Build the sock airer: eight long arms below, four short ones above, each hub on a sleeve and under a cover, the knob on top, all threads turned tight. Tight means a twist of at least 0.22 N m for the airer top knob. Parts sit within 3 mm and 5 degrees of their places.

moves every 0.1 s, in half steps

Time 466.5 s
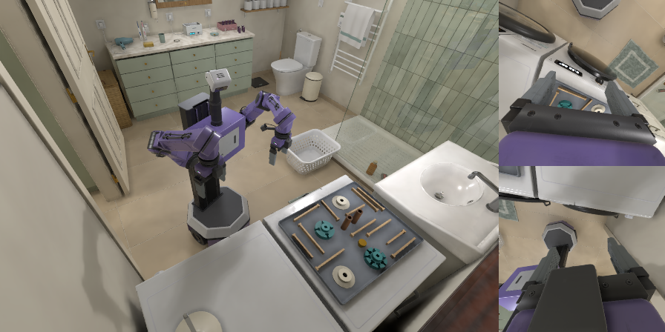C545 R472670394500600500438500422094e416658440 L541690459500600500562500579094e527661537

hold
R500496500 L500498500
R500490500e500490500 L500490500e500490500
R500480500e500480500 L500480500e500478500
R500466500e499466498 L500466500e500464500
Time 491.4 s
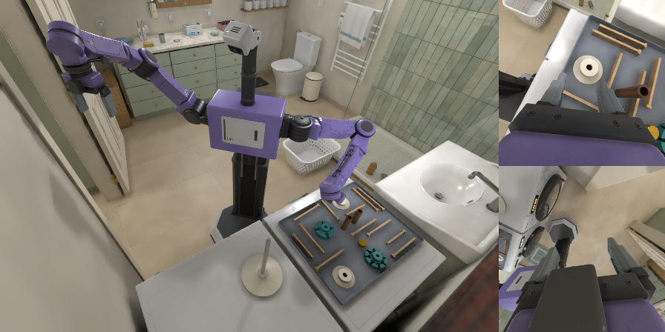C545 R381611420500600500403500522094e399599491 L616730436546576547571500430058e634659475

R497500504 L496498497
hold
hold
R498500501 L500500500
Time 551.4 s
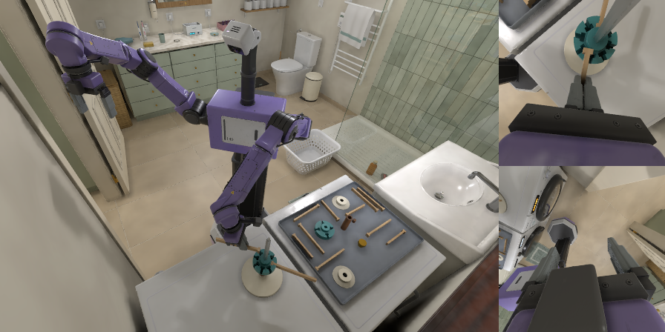C545 R382611420500600500402500522094e398598490 L503710356531595492473501404007e532618418

L493508490499512503500
hold
hold
hold
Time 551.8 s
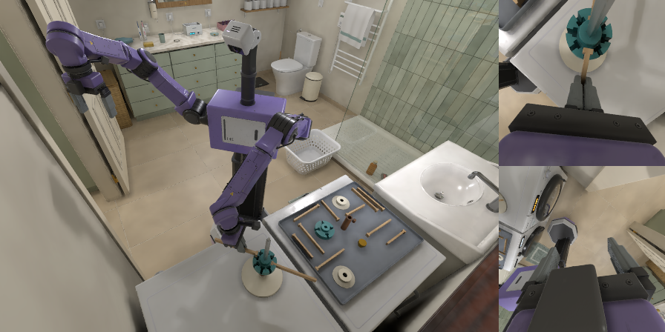C545 R382611420500600500402500522094e398598490 L502711355529595490467500405007e532619418

hold
L505506497
L509512495
L511518495
L509520495
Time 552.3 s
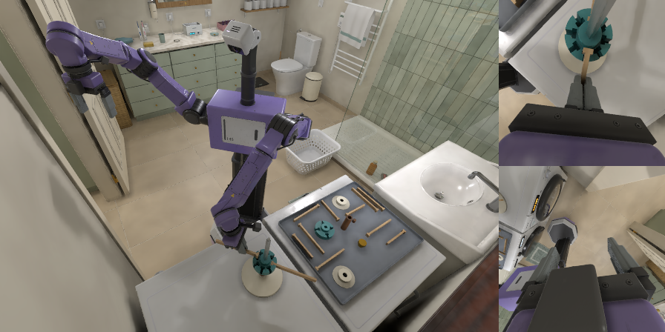C545 R382611420500600500402500522094e398598490 L503713354529595490468500405007e532619417

L506520499500502500500
L503518501
L501516502
L500514500
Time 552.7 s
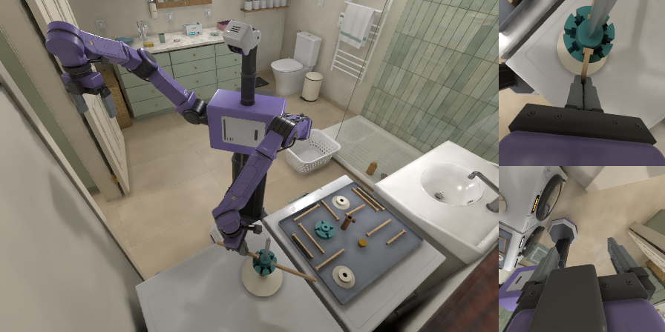C545 R382611420500600500402500522094e398598490 L503716354529595490467500406007e532621416

L500510500
L500510500
hold
hold
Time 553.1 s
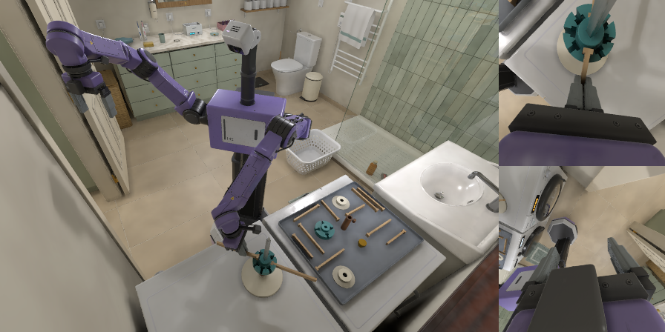C545 R382611420500600500402500522094e398598490 L503717354530595489467500406007e531621416

hold
hold
L502502499
L502500499
L502496499
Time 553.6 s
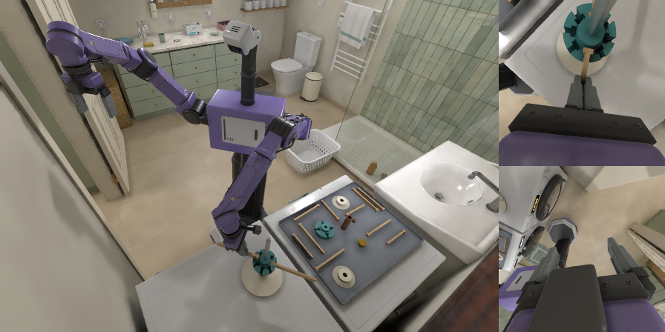C545 R382611420500600500402500522094e398598490 L503717354529595490467500406007e532621416

L500494500
hold
L500498500
L500504500
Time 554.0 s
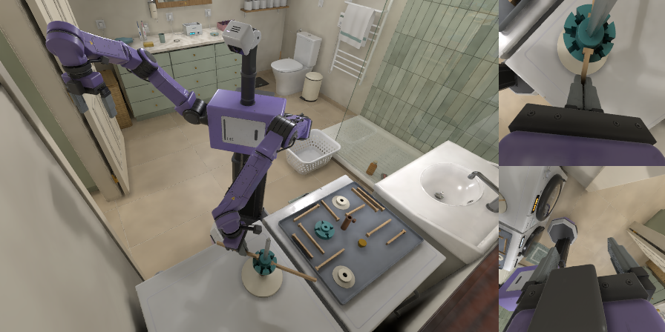C545 R382611420500600500402500522094e398598490 L503716354529595490467500406007e532621416

hold
L500506500
hold
L503504501
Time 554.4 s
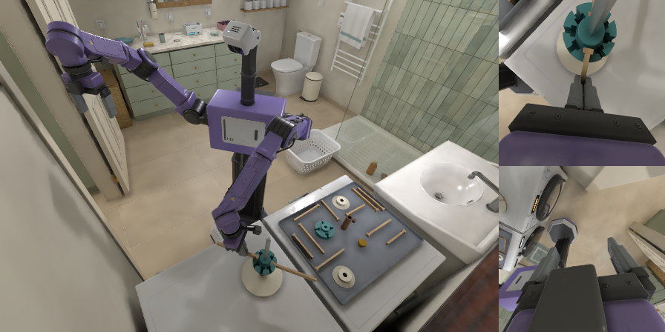C545 R382611420500600500402500522094e398598490 L503717354529595490467500406007e532621416

hold
hold
hold
L502504499
L500508500
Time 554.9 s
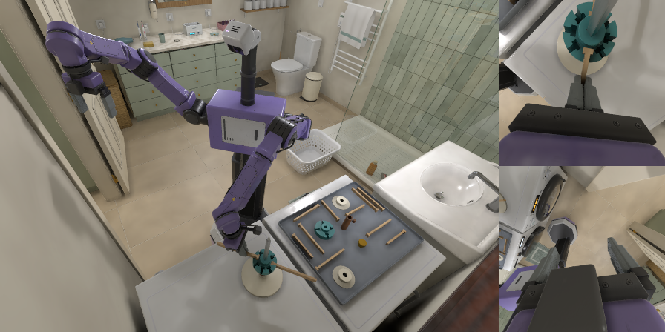C545 R382611420500600500402500522094e398598490 L503718354529595490467500406007e532621416

L502512499500498500500
L502516499
L502516499
L502516499
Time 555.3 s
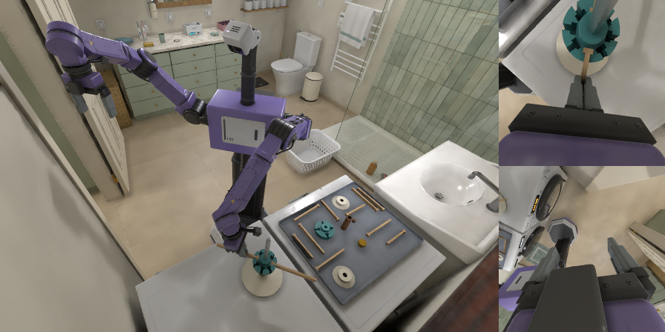C545 R382611420500600500402500522094e398598490 L503720354529595490468500405007e531623416

hold
hold
hold
hold
L500500500500500500515
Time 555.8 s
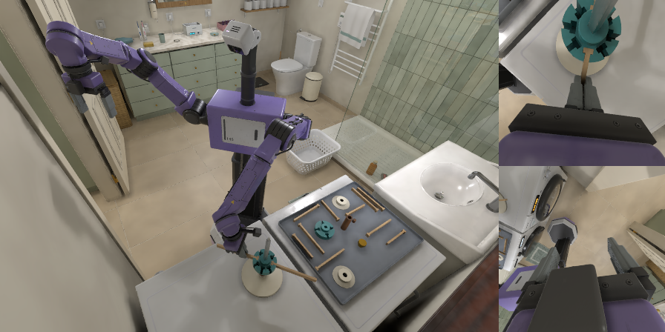C545 R382611420500600500402500522094e398598490 L503721354529595490468500405007e531623415

hold
hold
L500500500
L500494500
L500482500
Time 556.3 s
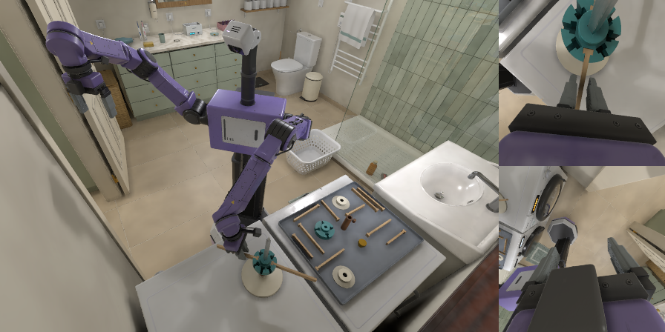C545 R382611420500600500402500522094e398598490 L503721354529595490468500405022e531623415

L501464502
L504444503500498500500
L513434512500494500500
L525432523500486500500
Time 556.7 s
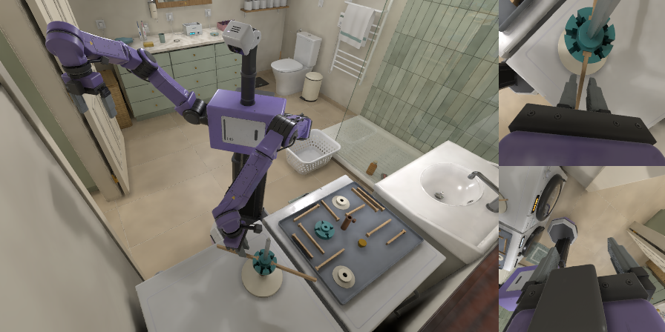C545 R382611420500600500402500522094e398598490 L504714354529595490468500405022e532619417

L548440543501472502500
L575450561501456502500
L602462578501442502500
L624474590501428502500
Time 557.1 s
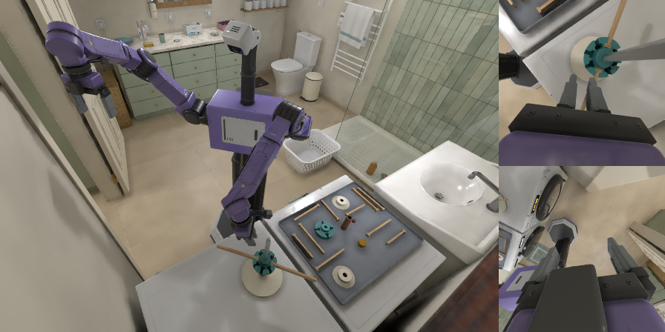C545 R382611420500600500402500522094e398598490 L513705362529595495487499401022e538608423

L637484594501416502500
L644492595501408502500
L647498592501404502500
L650502588503400501500
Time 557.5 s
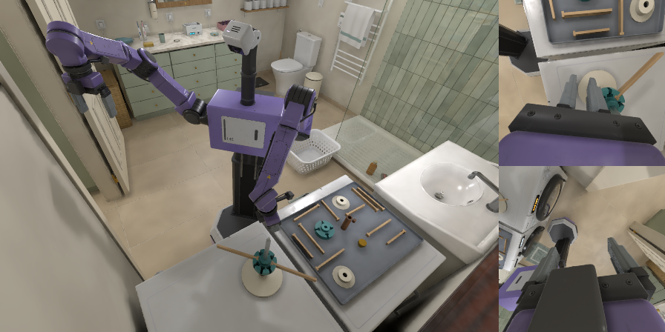C545 R382611420500600500402500522094e398598490 L535703376527596508532499405022e547598431

L652506583503396501500
L652510580501394502500
L654512574500390500500
L654514570500388500500
